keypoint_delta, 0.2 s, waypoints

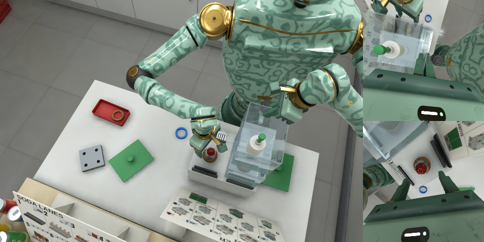R 66 875 311, 11 99 -7, -63 1 -78, 74. L 241 687 349, -37 92 12, 32 0 95, 3. Base. Camera 1869, -3 90 43, 100 3 0

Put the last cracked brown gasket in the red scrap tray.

R526517487492502503484502509 L505504498501500496503500504 B500500500
